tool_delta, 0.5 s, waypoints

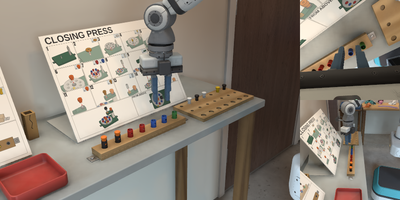R 20 346 869, -1 100 0, 97 1 23, 24. Camera 424, -1 38 93, 100 3 0

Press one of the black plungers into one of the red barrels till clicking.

R605642514500500549500
